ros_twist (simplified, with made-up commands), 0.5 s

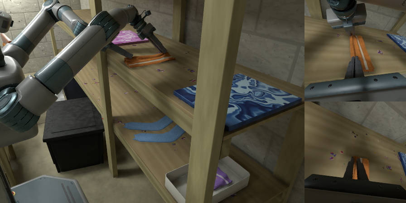R 825 -25 514, 56 -37 -74, -16 -93 34, 12. L 629 0 512, 78 -33 -53, -16 -92 35, 2. Base. Camera 66 -1037 878, 49 73 -47, 83 -56 0

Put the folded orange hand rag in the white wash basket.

right_twist: {linear: {x: 0.003, y: 0.031, z: 0.045}, angular: {x: 0.07, y: -0.01, z: 0.03}}
right_gripper: {position: 0.022}
left_twist: {linear: {x: 0.002, y: 0.033, z: 0.045}, angular: {x: 0.09, y: -0.01, z: 0.00}}
left_gripper: {position: 0.026}
cmd_vel: {linear: {x: 0.000, y: 0.000}, angular: {z: 0.000}}
